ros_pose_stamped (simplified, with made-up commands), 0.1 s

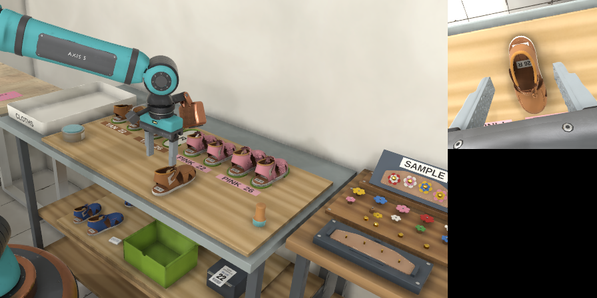R 464 -301 125, 0 0 -100, -16 99 0, 71. Base. Camera -169 -1122 675, 65 61 -45, 71 -71 7
pose: {position: {x: 0.4636, y: -0.3013, z: 0.1246}, orientation: {x: -0.082, y: 0.997, z: 0.002, w: 0.001}}
gripper: {position: 0.0707}
base: {forward: 0.0000, left: 0.0000, turn_left: 0.000}

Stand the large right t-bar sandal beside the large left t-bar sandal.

pose: {position: {x: 0.4663, y: -0.3008, z: 0.1210}, orientation: {x: -0.082, y: 0.997, z: 0.001, w: 0.000}}
